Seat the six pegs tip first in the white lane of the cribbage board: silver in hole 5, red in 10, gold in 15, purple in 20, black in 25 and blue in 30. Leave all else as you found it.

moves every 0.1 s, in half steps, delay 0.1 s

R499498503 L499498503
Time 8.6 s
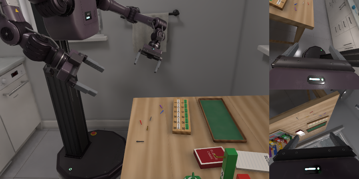C526 R467569416577562513511467594110e393456429 L509599524460562433410460516110e494540630

R499492503 L499494503
R499480503e500482500 L499480503e501482497
R499464503e501466497 L499464503e501466497
R497452503e501456502 L499452503e502456499
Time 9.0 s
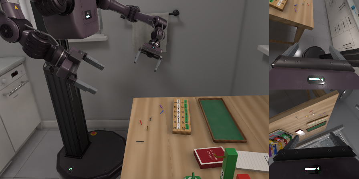C526 R467565416577562513511467594110e393452430 L509594524460562433410460516110e494536630

R497450503e499456504 L496452501e502458499
R499452503e501458502 L499454503e502458499
R499458503e501460497 L499458503e501460497
R499460503e501462496 L499462503e501460497
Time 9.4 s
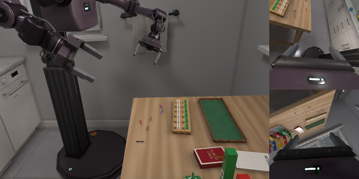C526 R467556416577562513511467594110e393444431 L509585524460562433410460517110e494528631

R498470501e501470489 L498470501e501462496
R498484501e502484487 L499484503e501478496
hold
hold
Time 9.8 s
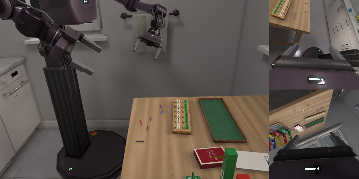C526 R467551416577562513511467594110e393437429 L509580524460562433410460516110e494521630

L498498501
hold
hold
R499500503
R499508498497502499500
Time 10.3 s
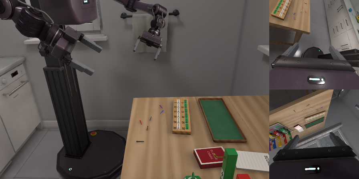C526 R467551416577562513511467594110e393438429 L509580524460562433410460516110e494521630

R502520493497504499500e487524485
R507530489497504499500e478536477
R510540486496504499500e478548469
R517552486494506502500e481558464
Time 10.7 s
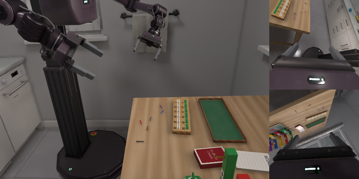C526 R469557414578562510513469594110e389445424 L509580524460562433410460516110e494521630

R523562493494506502500e482570462
R531570499493504504500e488580460
R538576507491500505500e496588459
R545578517492498507500e507592460
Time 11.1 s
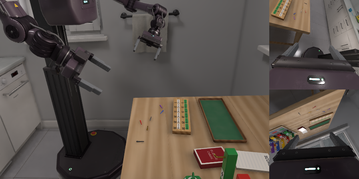C526 R475571412577564504516473595110e387462415 L509580524460562433410460516110e494521630

R554576527490494507500e516592464
R561570534488490508500e526590469
R565564541486488509500e536586474
R567556546486486509500
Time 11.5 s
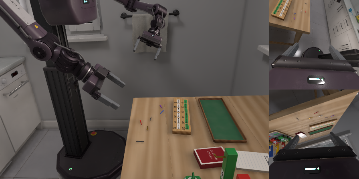C526 R488588418573568504512482598110e393482408 L509580524460562433410460516110e494521630

R563546548486486509500
R558534545485486507500
R552524540485486507500
R544516534487486506500
